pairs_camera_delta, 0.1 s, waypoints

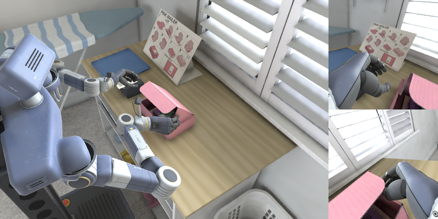R 50 36 1187, 57 -19 80, 81 26 -52, 0, tips 16 41 124, 21 54 126, 2 50 124, -12 42 119, -27 49 110. L -142 -138 1316, 81 31 50, -4 87 -49, 29, tips 15 -25 124, 21 -69 125, 4 -69 125, -12 -70 121, -27 -71 109. Base. Camera 1773, -1 -69 -72

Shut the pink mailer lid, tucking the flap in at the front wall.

R: position x=+0 y=+2 z=+4 rotation rx=-1.1 ry=-0.8 rz=+0.2 grip=+1 thumb thumb_x=-4 thumb_y=+39 thumb_z=-24 index index_x=-2 index_y=-29 index_z=-16 middle middle_x=+3 middle_y=-10 middle_z=-6 ring ring_x=+0 ring_y=+1 ring_z=+0 little little_x=+0 little_y=+1 little_z=+0 | L: position x=+13 y=-39 z=-36 rotation rx=+0.5 ry=-1.7 rz=+17.5 grip=+10 thumb thumb_x=+0 thumb_y=+5 thumb_z=+0 index index_x=+0 index_y=-6 index_z=+0 middle middle_x=+0 middle_y=-4 middle_z=+0 ring ring_x=+0 ring_y=-5 ring_z=+0 little little_x=+0 little_y=-6 little_z=+0 | base forward=+0 left=+0 turn_left=+0.0
